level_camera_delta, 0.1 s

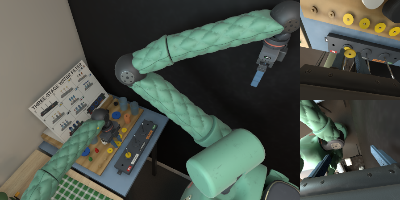R 376 536 567, 0 100 0, 51 0 86, 110. L -197 1061 582, 30 94 -16, 47 1 89, 31. Base. Camera 2059, -1 77 64, 100 2 0

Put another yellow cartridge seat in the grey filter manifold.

R500500500500500500500 L545474524500500500497 B500500500
